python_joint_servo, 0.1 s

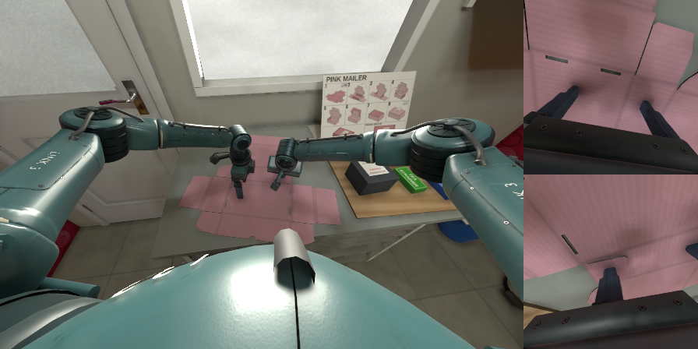R joints 85 8 -116 75 66 -56 85, 559 -12 23, 40 2 -92, 6 100 5, 0. L joints 82 26 -108 79 87 -68 -35, 507 132 15, 0 1 -100, 100 0 0, 110. Torso joints 428. Base. Head 7 49. Camera 103 10 534, 66 9 -75, 13 -99 0
right.servo_j([1.483, 0.144, -2.020, 1.311, 1.154, -0.969, 1.485])
right.gripper.move(0.000)
left.servo_j([1.433, 0.447, -1.889, 1.373, 1.516, -1.183, -0.611])
left.gripper.move(0.110)
torso.move(0.428)
base.move(0.000, 0.000, 0.000)
head.move(0.130, 0.849)

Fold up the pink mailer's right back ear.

right.servo_j([1.466, 0.137, -2.021, 1.285, 1.158, -0.958, 1.470])
left.servo_j([1.405, 0.434, -1.901, 1.346, 1.506, -1.159, -0.619])
torso.move(0.427)
head.move(0.132, 0.849)
